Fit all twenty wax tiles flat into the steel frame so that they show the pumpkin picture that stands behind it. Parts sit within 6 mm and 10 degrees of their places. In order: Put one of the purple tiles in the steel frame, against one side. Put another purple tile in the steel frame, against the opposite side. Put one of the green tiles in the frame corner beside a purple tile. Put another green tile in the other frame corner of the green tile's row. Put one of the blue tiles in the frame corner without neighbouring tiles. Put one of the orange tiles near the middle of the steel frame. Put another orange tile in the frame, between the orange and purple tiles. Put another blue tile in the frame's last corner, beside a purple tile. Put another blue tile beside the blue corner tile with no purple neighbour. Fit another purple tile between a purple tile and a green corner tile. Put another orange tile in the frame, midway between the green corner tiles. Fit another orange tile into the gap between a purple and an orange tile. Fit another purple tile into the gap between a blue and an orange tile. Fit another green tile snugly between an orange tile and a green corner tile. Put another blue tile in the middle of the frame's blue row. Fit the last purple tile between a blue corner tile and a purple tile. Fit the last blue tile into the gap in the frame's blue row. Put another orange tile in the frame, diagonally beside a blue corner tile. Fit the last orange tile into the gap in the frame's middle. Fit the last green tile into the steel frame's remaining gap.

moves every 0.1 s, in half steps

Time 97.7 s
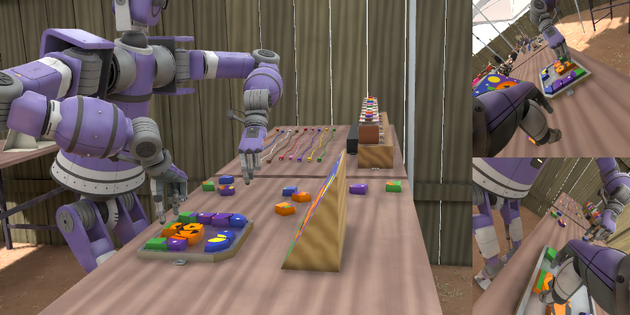C511 R453589531500600500535500594032t515514624i515579626m507544572r490540564e384515481 L501582582499600500520500598021t514478624i515427625m506457574r490460566e519511674

R444466467 L610510505500462498500t501503500i500497500e492496515
R430476457r500500501 L616510507498460500500t501509500i500492500e495492511
R425484454 L618512507498460500500t500511500i500490500
R425490456 L620514508500458498500
R430492459 L614510506500460498500
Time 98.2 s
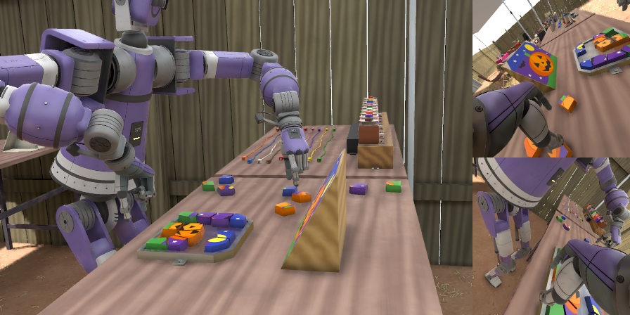C511 R434583520501600500535500594032t515514624i515579626m507543574r490540566e364506488 L534585584500600500481500598037t515489624i515417625m506457574r490460566e518510676

R437494463 L606514504500464500500
R444494467e454486534 L598518504500466500500
R456496472e464492528 L578522503500474498500
R463496476 L561528503500480498500
R471498484 L536530503500486498500
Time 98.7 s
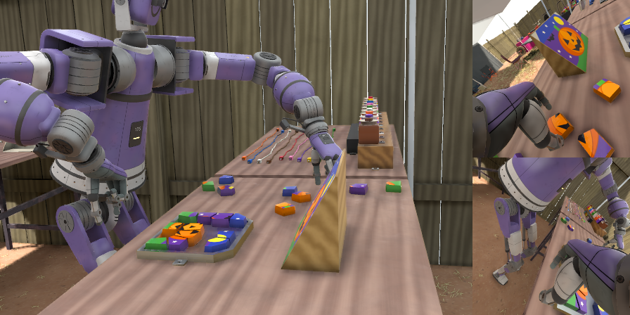C511 R422581512500600500535500594032t515514624i515579626m507543574r490540566e352502496 L555591585499600500458500591038t515490624i515417625m506457574r490460566e520513672

R482498489 L516524500
R489498493 L506516501
hold
R500500500
hold
hold
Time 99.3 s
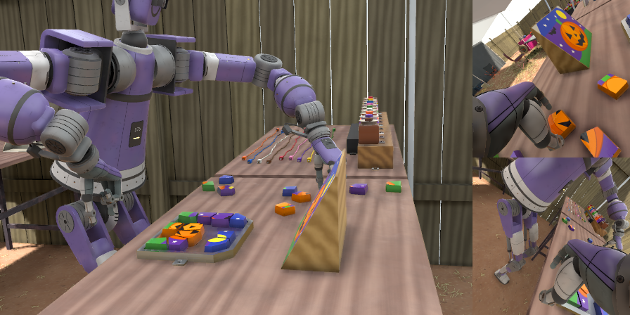C511 R420581511500600500535500594032t515514624i515579626m507543574r490540566e350501498 L556594585500600500456500590038t515490624i515417625m506457574r490460566e521515670

L495504497
L491510494
L493516494
L497520497
L500516500
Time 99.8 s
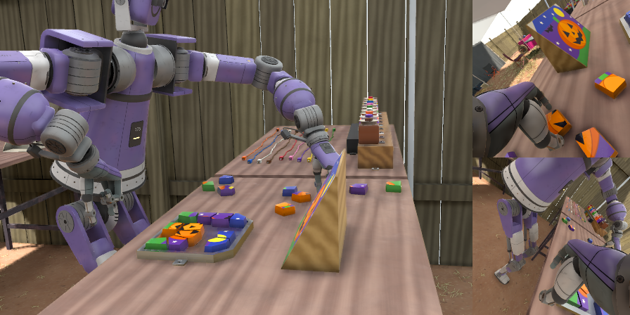C511 R420581511500600500535500594032t515514624i515579626m507543574r490540566e350501498 L555597584500600500457500590038t515490624i515417625m506457574r490460566e521516669

L500510500t500496500i500503500
L500506500t500490500i500508500
Lt500487500i500512500
Lt500489500i500512500
Lt501500500i501503500
Lt501496499i501506499m500500498r500500499
Lt501490498i501511498m500500497r500500497
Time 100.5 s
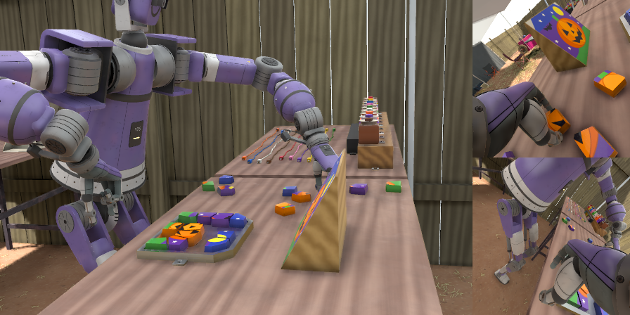C511 R420581511500600500535500594032t515514624i515579626m507543574r490540566e350501498 L555598584500600500457500590029t515484625i515423626m506457574r490460565e521517669

Lt501489498m500500497
Lt500487498i501513498m500500497r500500497
L500498500m500500497r500500497
L500482500m500500497
L498462500t501487498m500500497r500500497e500476508
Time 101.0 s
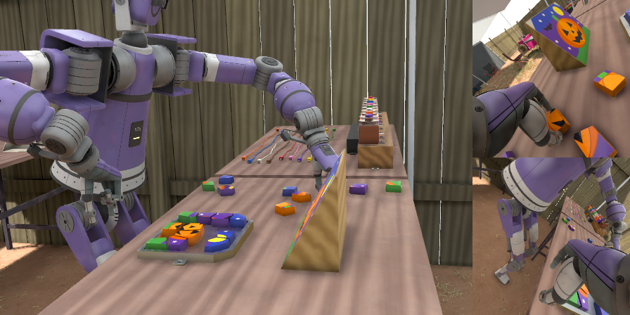C511 R420581511500600500535500594032t515514624i515579626m507543574r490540566e350501498 L555597584500600500456500590028t514483624i515424626m506457569r490460561e521517669

L489438493500498500500
L474428487500494500500m500500497r500499497
L441440471500486500500
L412464457502480500500
L393482444500476500500m500499498r500499499
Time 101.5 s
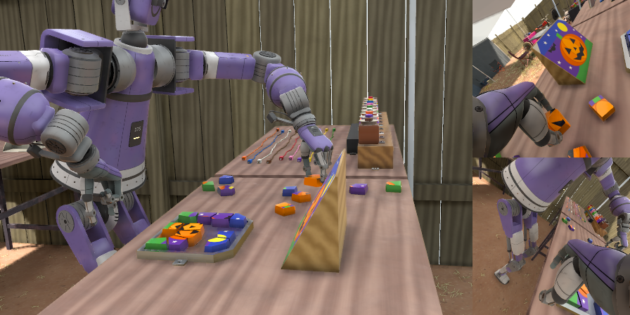C511 R420581511500600500535500594032t515514624i515579626m507543574r490540566e350501498 L544583579500600500449500586028t515483624i515424626m506457565r490459557e521512671

L391492443500476500500e517520451
L391498443500476502500e519526433
L389500443500474502500m500499499r500499499e518532414
L390500445500474500500e514538398
L388500445500474500500e507538384
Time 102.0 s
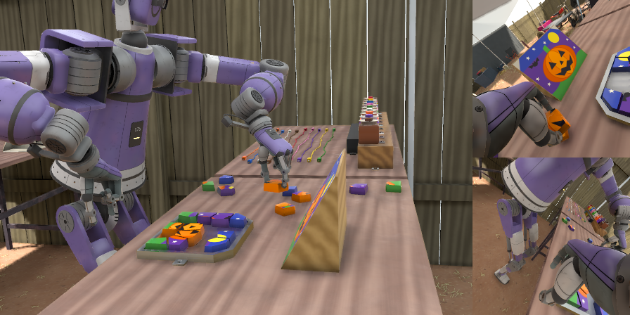C511 R420581511500600500535500594032t515514624i515579626m507543574r490540566e350501498 L515582564500600500431500572028t515483624i515424626m506455563r490457556e525520652

L392502446500474500500e495540373
L392500446500476500500e481542365
L390502445502476500500e467544362
L394502448500476500500e452544364
L395504449500476500500e439542373
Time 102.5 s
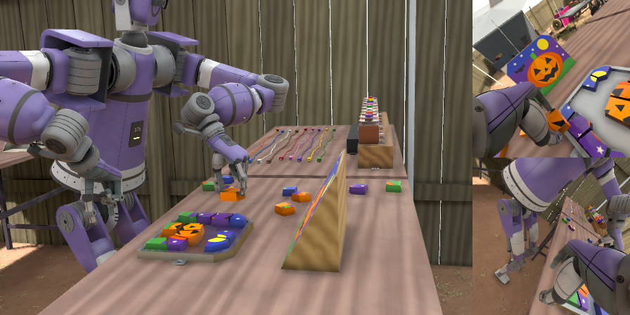C511 R420581511500600500535500594032t515514624i515579626m507543574r490540566e350501498 L487582550500600500417500555029t515483624i515424626m506455563r490457556e519531618

L407508453500478500500e433540392
L423514462500482500500e437534416
L441524473500488500500e446532445
L465528483500492500500e461536474
L484526492e474536497
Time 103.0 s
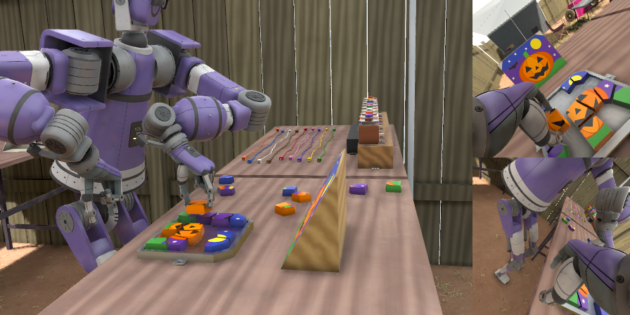C511 R420581511500600500535500594032t515514624i515579626m507543574r490540566e350501498 L469586541500600500410500543029t515483624i515424626m506455563r490457556e505540598

L494520499e486528507
hold
hold
hold
L500506498
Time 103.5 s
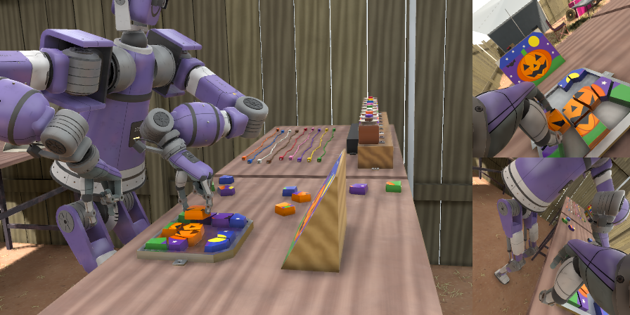C511 R420581511500600500535500594032t515514624i515579626m507543574r490540566e350501498 L468589540500600500409500542029t515483624i515424626m506455563r490457556e503544599

L501514496500498500500e493516504
L500518498e490520506
L500520500
L500520500
L500520500
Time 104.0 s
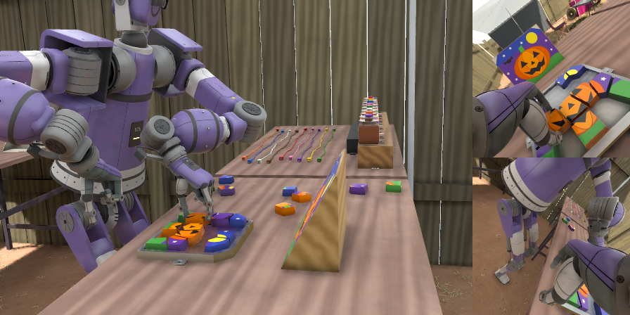C511 R420581511500600500535500594032t515514624i515579626m507543574r490540566e350501498 L468594540500600500409500542029t515483624i515424626m506455563r490457556e502547600

L500516500
L500512500t500490499i501510499
L500506500t500497500i500503500
Lt500501500i500499500
L500494500t500501500i500499500
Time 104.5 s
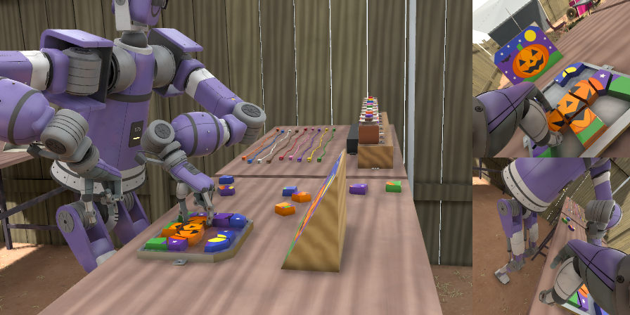C511 R420581511500600500535500594032t515514624i515579626m507543574r490540566e350501498 L468596540500600500409500542031t514484624i515423626m506455563r490457556e501548601

L500486500t500502500i500498500
L500480500t500502500i500498500
L500478500i500497500m500501502r500501502
L500480500m500501505r500501505
L500486500m500500506r500501506
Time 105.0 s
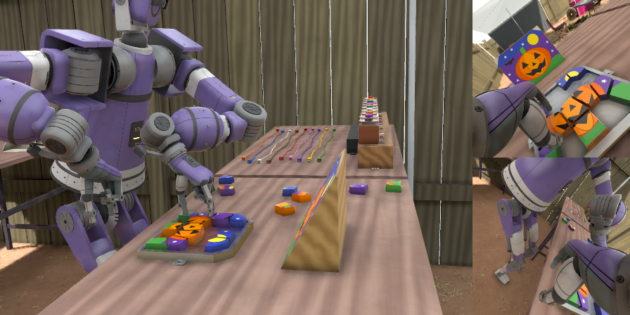C511 R420581511500600500535500594032t515514624i515579626m507543574r490540566e350501498 L469591540500600500409500542034t514486624i515420626m506456566r490458559e502547600

Lt501500500m500500506r500501506
Lm500500506r500501505
Lm500501505r500501504
hold
hold
Lt500503500i500497500
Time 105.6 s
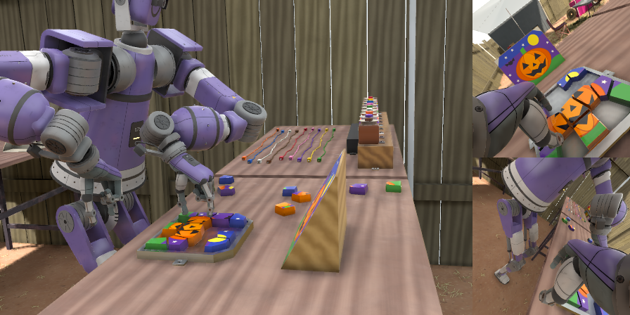C511 R420581511500600500535500594032t515514624i515579626m507543574r490540566e350501498 L468591540500600500409500542033t515486624i515419626m506457574r490460566e502547600

Lt500511501i500488500
Lt500519500i500481499
Lt500522499i501480498
Lt500515498i501487498
hold
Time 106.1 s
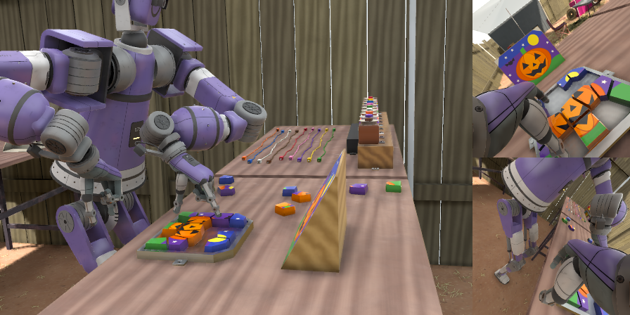C511 R420581511500600500535500594032t515514624i515579626m507543574r490540566e350501498 L468591540500600500409500542070t515511623i515395624m506457574r490460566e502547600

hold
hold
R512502511500498500500 L516498508t500497501i500502501
R525502523500496500500 L539496518t500492501i499508501e530486528
R542502539500492500500 L566496531500498500500t500489501i499511501e547480549
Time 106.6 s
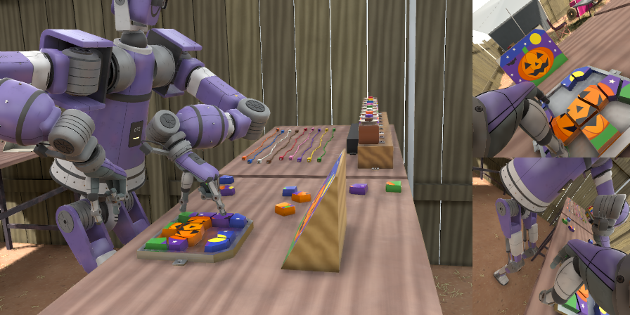C511 R423581514500600500533500594032t515514624i515579626m507543574r490540566e352502496 L473590542500600500409500542062t515506624i515401625m506457574r490460566e505546603

R553502551500492500500 L585498540t500488500i500512500e554478570
R566504564500490500500 L601500550500496500500t500490496i500513491e560476590
R572504574500488498500t500498500i500503500 L610500553t500490490i500513485e555470601
R574506581500486498500 L616500556502496500500t501488484i501509486e549466607
R573504585500486500500t500498500 L620498557t501492496i501501502e540462609
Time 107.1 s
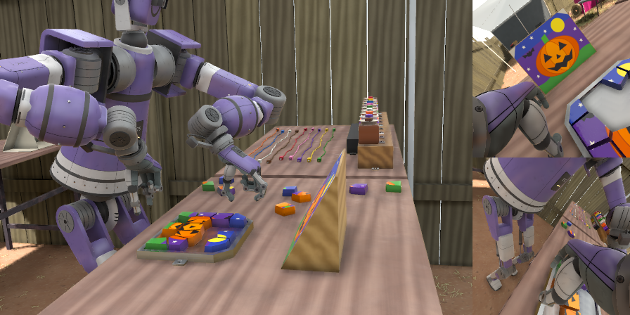C511 R440583532500600500523500597035t515513624i515581626m507543574r490540566e371509485 L500590556500600500408500539033t516487612i515421611m506457574r490460566e518538626

R571504586502488500500 L616500556500496500500t499500497i500500498e531464605
R570504588502488499500 L618500557t500500497i500500498e521464602
R567506592500486498500 L618500557500498500500t500498495i500503496e513464596
R563506592500486500500 L618500557500498500500t500500498i500500498e504466588
R559504591500488500500 L614500556500496500500t500501501i500501500e499470578
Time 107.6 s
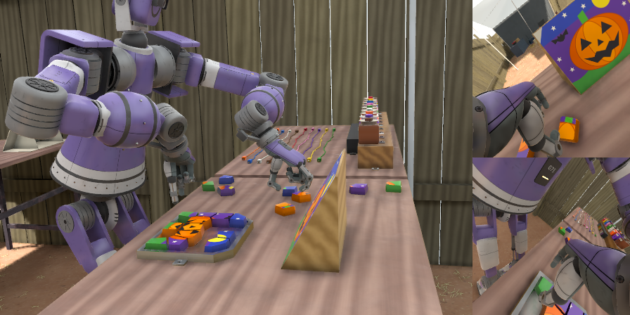C511 R458584556499600500511500599035t515512624i515582626m507543574r490540566e405519479 L531590571500600500407500537032t516486610i516421610m506457574r490460566e523529651

R559504593500488498500 L614500556t499498501i500503499m500500499r500500499e495472567
R554504594500486498500 L614500556500496500500t500501500i500499500m500500501r500500501e494474556
R553506600502486499500 L618500557t500498499i500502499m500500499r500500499e494474548
R551504600500486498500 L618498557498496500500t500496499i500504499m500500497r500500497
R547506599500486500500 L614500556t500494499i501506498r500500497
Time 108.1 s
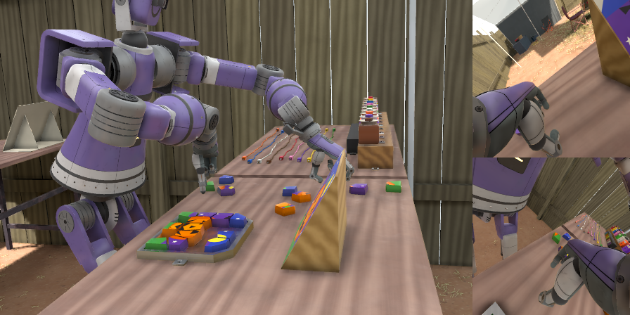C511 R471585581500600499499501600035t515512624i515582626m507543574r490540566e438527490 L561590586499600500406499534027t515483610i516425609m506457572r490460564e521523665

R542504602500488500500e601518575 L614500556500496498500m500500497r500500497
R542504604502488499500e593514581 L616500554t500504500i500496499m500500503r500500503
R539506605502486499500e585512588 L618500557500496498500t500504497
R536508602500486498500 L614502556
R529508596500488498500 L610502553
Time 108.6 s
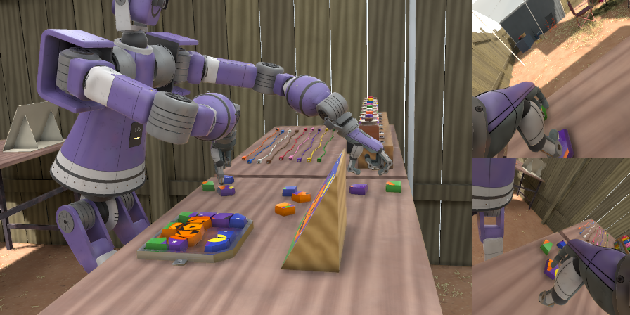C511 R481587608500600500487500599035t515512624i515582626m507543574r490540566e462531513 L590590600500600500405499532030t515484607i516422608m506457574r490460566e522521665

R526512585500490498500 L601508548500498500500
R519520565500492500500 L583518540500496500500
R514524549 L562526530
R509526531502498499500 L539532518
R504524516502498499500 L518532509500500498500
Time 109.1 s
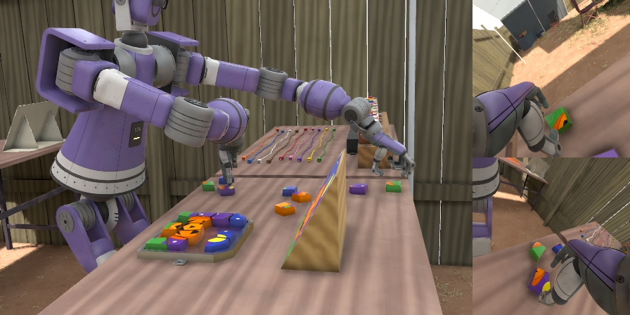C511 R485592622500600500482500598035t515512624i515582626m507543574r490540566e469536529 L607595609499600500405499530030t515484607i516422608m506457574r490460566e524525655

R501516504 L506520501
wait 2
L500500500
hold
R498500500
R494504499
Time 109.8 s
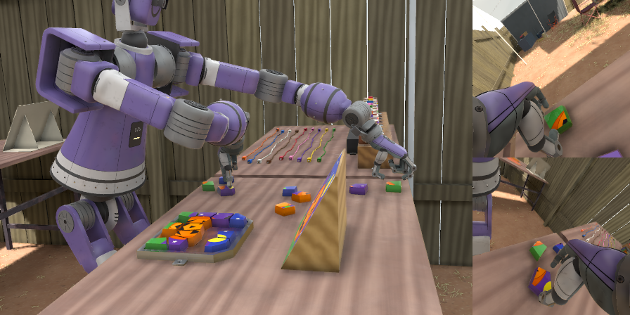C511 R485594622500600500481500598035t515512624i515582626m507543574r490540566e469537530 L608598609500600500405500530030t515484607i516422608m506457574r490460566e523526653

R490510499
R492516500
R496518499
R500516500
R500510500t500503500i500497500
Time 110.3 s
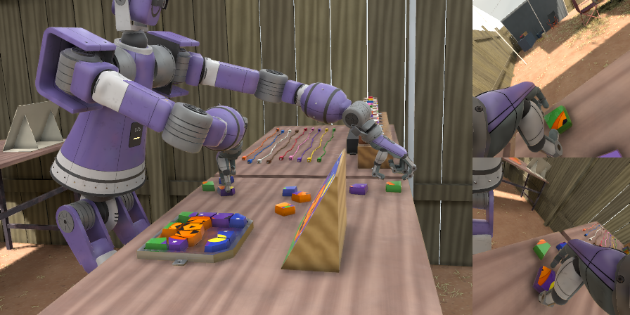C511 R483598622500600500481500598035t515512624i515582626m507543574r490540566e468539529 L608598609500600500405500530030t515484607i516422608m506457574r490460566e523526653

R500506500t500509500i500492500
R500504500t500512500i500488500
Rt500511500i500488500
Rt500500499i500498499
Rt501505499i501494499m500500499r500500499
Rt501510498i501490498m500500497r500500497
Rt501512498i501489498
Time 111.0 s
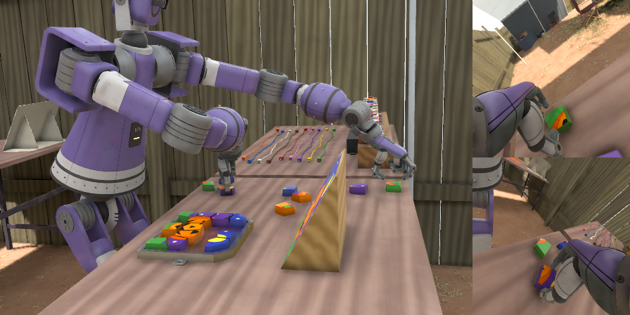C511 R483598622500600500481500598026t515518624i515574626m507543573r490540565e467539530 L608598609500600500405500530030t515484607i516422608m506457574r490460566e523526653

Rt500513498i501488498m500500497r500500497
R500496500m500500497r500500497
R500480500m500500497
R499458496t501513498m500500497r500500497e511470490
R499436479500504500500
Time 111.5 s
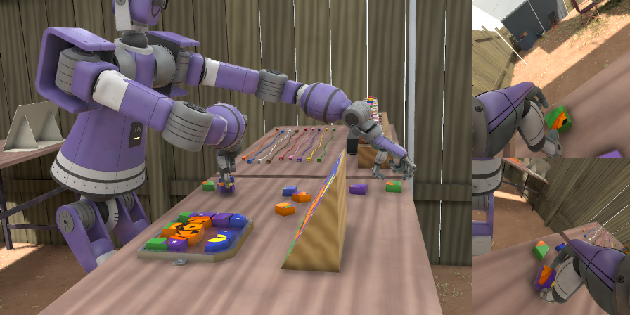C511 R483594622500600500481500598025t515518624i515574625m507543568r490540560e468537529 L608598609500600500405500530030t515484607i516422608m506457574r490460566e523526653

R497426456500508500500m500500497r500501497
R494442420500514500500
R491466388500518500500
R490486369500520500500t501512498m500501498r500501499
R489496365500522502500e409480394
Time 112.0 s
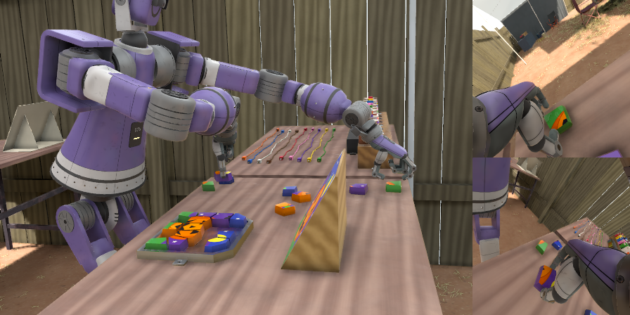C511 R482582600501600501494499600025t515518624i515574625m507544564r490541557e459529507 L608598609500600500405500530030t515484607i516422608m506457574r490460566e523526653

R489502365500522502500e401478403
R488502369500522502500m500501499r500501499
R489502365498522501500
R489500365498522500500
R488500367500522500500
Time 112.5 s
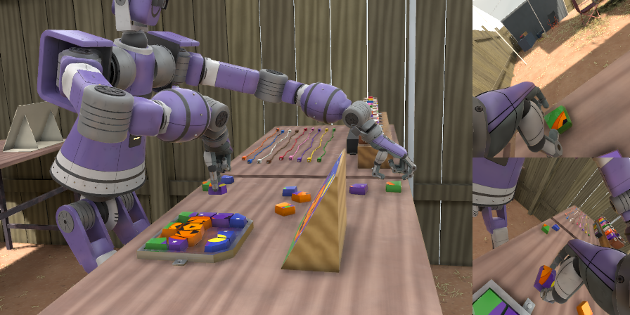C511 R479582565501600500514500599026t515518624i515574625m507545563r490543556e431524486 L608597609500600500405500530030t515484607i516422608m506457574r490460566e524526653

R488500367500522502500e394474463
R489500365500522502500e402470473
R490502369498522501500
R491504374498520500500
R490508384500518500500
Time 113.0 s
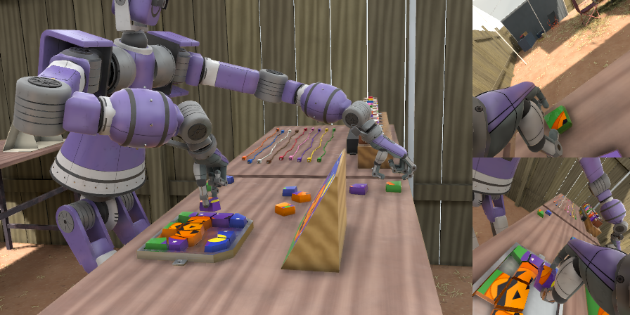C511 R477582531500600500533500594026t515518624i515574625m507545563r490543556e406518479 L608597609500600500405500530030t515484607i516422608m506457574r490460566e523526653

R492514401500516500500
R493522422498512501500
R497528454498508501500
R500530477
R500520494
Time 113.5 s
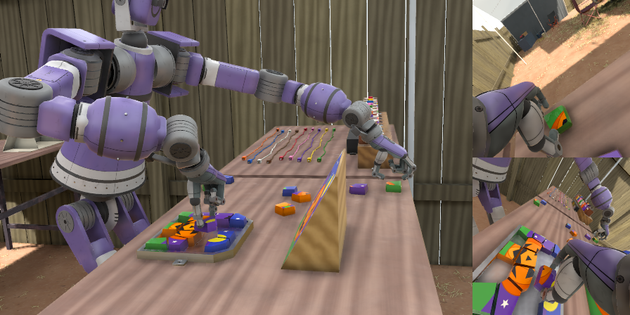C511 R476588514500600500542500591026t515518624i515574625m507545563r490543556e399519479 L608598609500600500405500530030t515484607i516422608m506457574r490460566e523526653

hold
R500500500 L500500500
hold
Rt502515498i502485497
R500506500500502500500t502519497i502481496 L499506496500498500500
R500514500t502520496 L500510492
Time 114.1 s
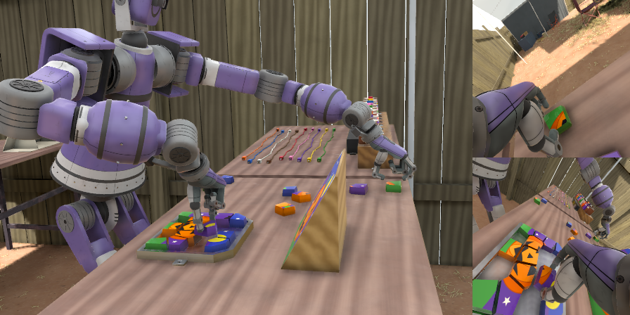C511 R475590514500600500543500590026t515519625i515574625m507545563r490543556e399519479 L608598609500600500404500529030t515484607i516422608m506457574r490460566e523526653

R500520500i502480495 L500514492
R500520502 L501516494
R500520502 L500514498
R500518500e506500500 L500508500t501498500i500502500
R500514500 L500504500t502492500i501508500
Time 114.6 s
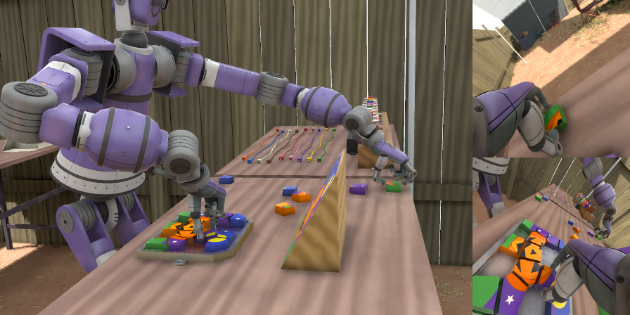C511 R475595514500600500543500590026t515519625i514574625m507545563r490543556e400521480 L608601608500600500404500529028t516483607i516423608m506457574r490460566e523528650

R500510498t501515497i502485497 Lt502488500i501512500
R500508500t500505499i501495499 L500502500t501489500i501512500
Rt500499500i500501500 Lt500499499i500502499
Rt500499500i500501500 Lt500496497i501505496m500500498r500500498
Rt500499500i500502500 Lt500492496i502509495m500500497r500500497
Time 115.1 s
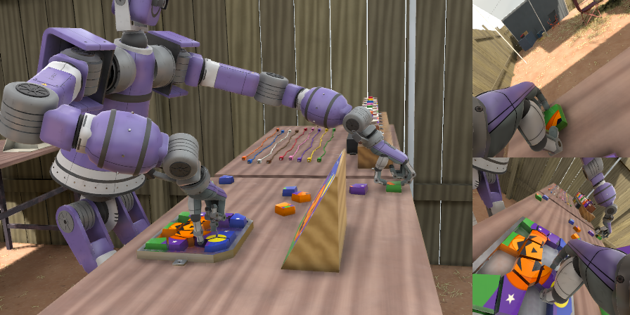C511 R475596514500600500543500590029t515517625i515576625m507545563r490543556e401521480 L608601608500600500404500529023t517480607i517428608m506456573r490460565e523528650

Rt500498500i500502500 Lt500491497i502510496m500500497r500500497
Rt500497500i500503500 Lt501489497i502512496m500500497r500500497
Rm500500501 Lm500500497r500500497
Rt500499500m500499505r500498505 L500496500m500500497r500500497
R500494500m500499506r500497506 L500480500t500489497m500500497r500500497e504482509
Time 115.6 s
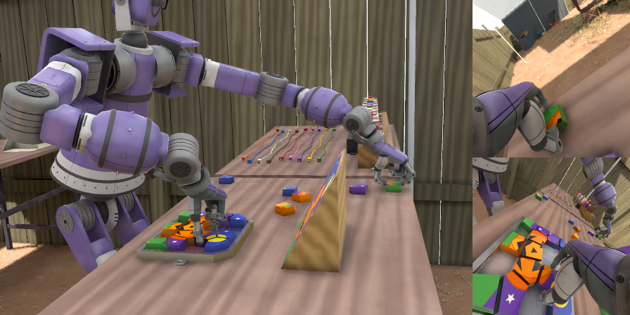C511 R476596514500600500543500590033t515514625i515579625m507545564r490542557e401521480 L608601608500600500404500529023t517480607i517428608m506456568r490460561e523528650

R500486500m500500506r500498507 L499456498
R500478500t500501500m500500506r500500505 L482432491500510500500m500500497r500499497
R498476500m500499505r500500504 L458426479500522500500
R495470495 L427442461500540500500m500500497
R493468488 L401468444500556500500m500499498r500499499
